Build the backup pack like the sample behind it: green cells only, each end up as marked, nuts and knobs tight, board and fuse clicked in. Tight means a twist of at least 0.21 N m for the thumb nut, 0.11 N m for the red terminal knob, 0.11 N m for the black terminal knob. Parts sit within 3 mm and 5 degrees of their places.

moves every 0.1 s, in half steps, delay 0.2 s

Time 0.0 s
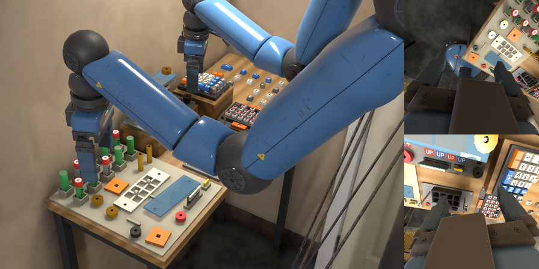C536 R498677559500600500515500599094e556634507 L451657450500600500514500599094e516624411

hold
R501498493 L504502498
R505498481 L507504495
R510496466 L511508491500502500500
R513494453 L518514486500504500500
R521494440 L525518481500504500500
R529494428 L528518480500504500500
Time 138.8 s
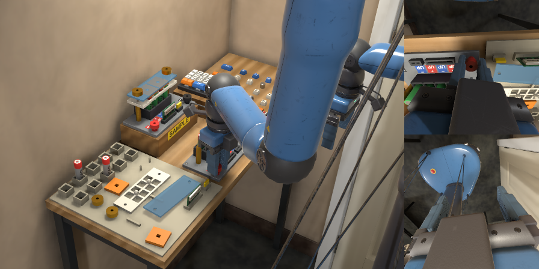C536 R587693521500600500559500581094e649614475 L512709506499600500417499444032e535636431

L500498500500458500500
L502498499501412502500
L502500499501394502500
L500500500503392501500
L500500500502392499500
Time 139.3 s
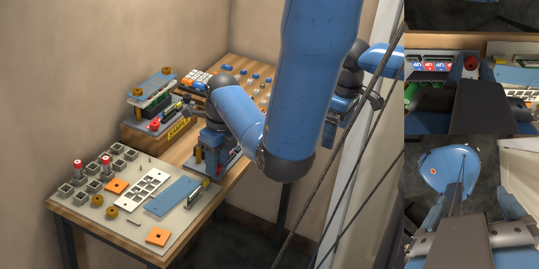C536 R587693521500600500559500581094e649614475 L511709506499600499442499418032e535636431

L500500500500392500500
L500498500500392500500
L500498500501390502500
L500500500501390502500
L500500500500392500500
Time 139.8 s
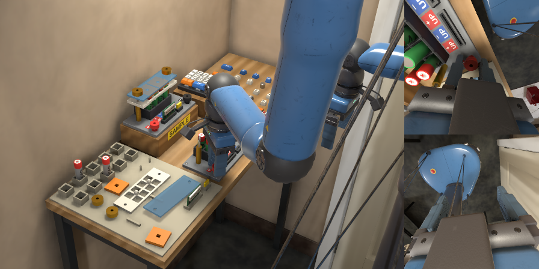C536 R587693521500600500559500581094e649614475 L511708506499600499551500414032e535636431

L500500500500392500500
L500500500501392502500
L500500500503392501500
L500500500503392501500
L500500500500392500500
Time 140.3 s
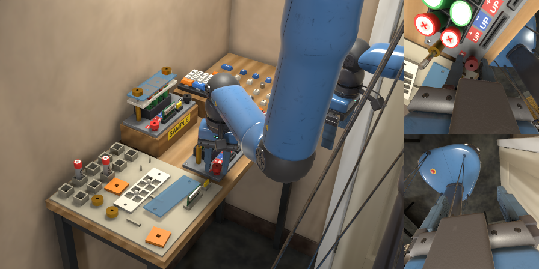C536 R587693521500600500559500581094e649614475 L511709506499600499599501490032e535636431

L500498500500392500500
L500498500501392502500
L500500500503392501500
L500500500503392501500
L500500500500390500500
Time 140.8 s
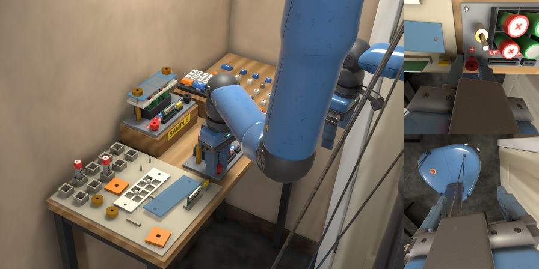C536 R587693521500600500559500581094e649614475 L511709506499600499559501580032e535636431

L500500500500390500500
L500500500503392501500
L500500500503392501500
L500498500500392500500
L500498500500392500500
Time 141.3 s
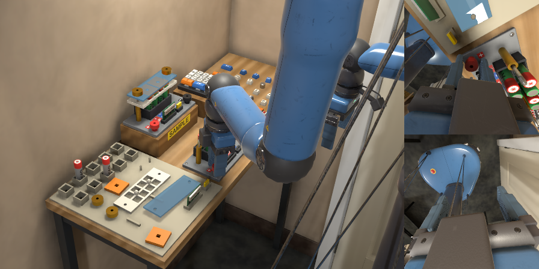C536 R587693521500600500559500581094e649614475 L511709506499600500451500587032e535636431

L500500500501392502487
L499500498501392502500
L500500500503400501500
L500500500503438501500
L498500501500478500500
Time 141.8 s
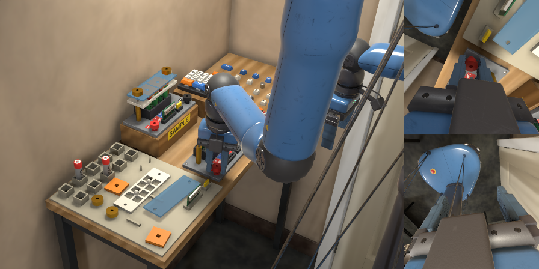C536 R587693521500600500559500581094e649614475 L512709506499600499400499504024e535636431

hold
hold
L498500501500548500500
L498500501500594500500
L498500501500608500500
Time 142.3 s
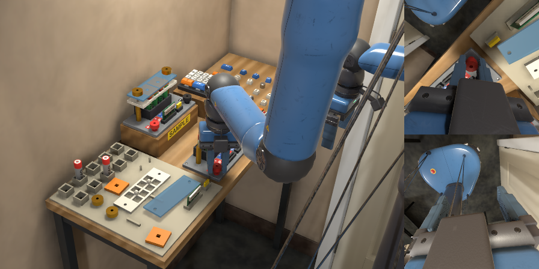C536 R587693521500600500559500581094e649614475 L512709506499600499400499509023e535636431

L500500500500608500500
L500500500497608499500
L500500500497608499500
L500500500499608498500
L502500499499608498500
